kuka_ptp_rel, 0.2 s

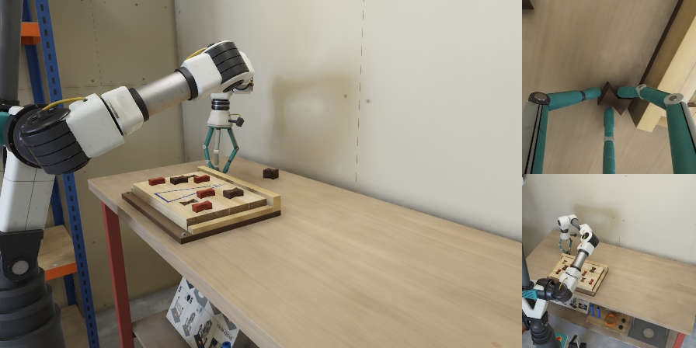R joints 125 17 -118 70 -58 83 63, 634 -10 885, -9 1 -100, -94 33 9, 29, tips 0 -20 200, 18 10 200, -19 11 200. Torso joints 201. Base. Camera -182 -1017 1215, 69 68 -26, 70 -71 -2

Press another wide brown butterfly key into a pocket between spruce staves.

PTP_REL {A1 -0.22, A2 0.13, A3 -0.06, A4 0.31, A5 -0.20, A6 -0.32, A7 0.14}
GRIP(19.4)
SET_thumb({thumb_x 0.0, thumb_y 4.3, thumb_z 0.0})
SET_index({index_x -3.4, index_y -2.0, index_z 0.0})
SET_middle({middle_x 4.3, middle_y -1.5, middle_z 0.0})
